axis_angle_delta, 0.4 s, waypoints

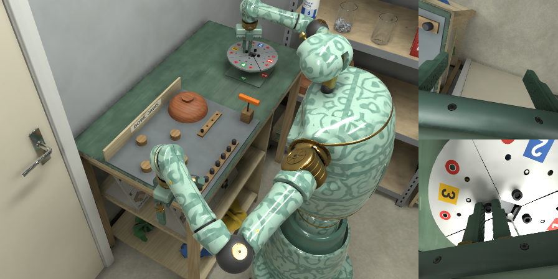R 512 -493 112, 0 -1 -100, -91 -41 0, 12. L 422 419 169, -1 0 -100, -1 100 0, 110. Base. Camera 74 994 1178, 26 -63 -74, -92 -40 2

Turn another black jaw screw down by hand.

right position: 0.0 0.1 0.0; rotation: 0.00 0.00 -1.00 50.2; gripper: 0.0
left position: 0.0 0.1 0.0
base: 0.0 0.0 0.0
